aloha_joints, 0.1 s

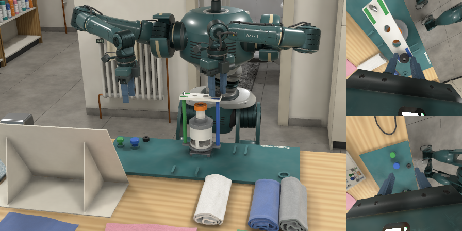R joints 130 61 -122 120 -72 84 -36, 381 -266 195, 0 0 -100, -100 2 0, 54. L joints 105 25 -86 98 105 -98 -59, 429 62 246, 0 0 -100, -73 69 0, 34. Torso joints 414. Base. Camera 2061 303 886, -89 -22 -40, -22 98 -4
[1.828, 0.437, -1.494, 1.705, 1.828, -1.718, -1.035, 0.31, 2.267, 1.066, -2.135, 2.088, -1.260, 1.469, -0.633, 0.49, 0.414, 0.000, 0.000, 0.000]

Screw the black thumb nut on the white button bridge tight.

[1.863, 0.439, -1.537, 1.705, 1.853, -1.688, -0.581, 0.31, 2.267, 1.066, -2.136, 2.088, -1.261, 1.468, -0.633, 0.49, 0.414, 0.000, 0.000, 0.000]
